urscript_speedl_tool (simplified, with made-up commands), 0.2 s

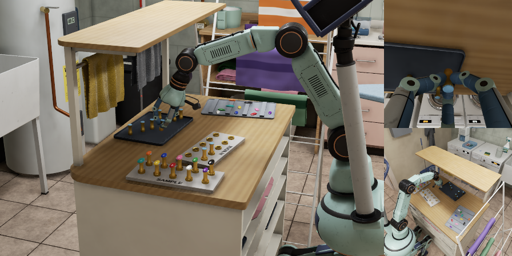R -102 674 1803, -36 93 10, -68 -19 -71, 7, tips 0 -11 146, 10 6 146, -10 5 145. Base. Camera 1600, 0 36 93, 100 0 0

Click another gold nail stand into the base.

speedl(in_tool([0.192, -0.077, -0.120, 0.07, 0.12, 0.00]), a=5)
rq_move(255)
set_thumb([0.000, 0.000, 0.000])
set_index([0.000, 0.000, 0.000])
set_middle([0.000, 0.000, 0.000])
set_base([0.000, 0.000, 0.00])
